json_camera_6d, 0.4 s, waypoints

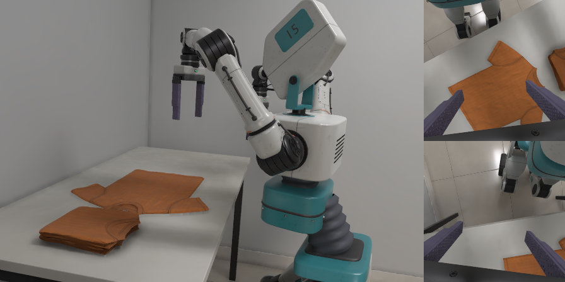R 185 -24 1355, -6 98 18, -49 13 -86, 128. L -84 -92 1125, -6 98 19, -49 13 -86, 128. Base. Camera 1213, 6 -98 -18
{"right": {"position": [0.185, -0.024, 1.355], "rotation": [0.867, 0.141, -0.478, -0.494, 0.130, -0.859], "gripper": 0.128}, "left": {"position": [-0.084, -0.092, 1.125], "rotation": [0.867, 0.143, -0.477, -0.494, 0.133, -0.859], "gripper": 0.128}, "base": [0.000, 0.000, 0.000]}

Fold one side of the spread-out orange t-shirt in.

{"right": {"position": [0.185, -0.024, 1.355], "rotation": [0.867, 0.143, -0.477, -0.495, 0.129, -0.859], "gripper": 0.128}, "left": {"position": [-0.084, -0.092, 1.125], "rotation": [0.867, 0.143, -0.477, -0.494, 0.131, -0.859], "gripper": 0.128}, "base": [0.036, 0.004, 0.194]}
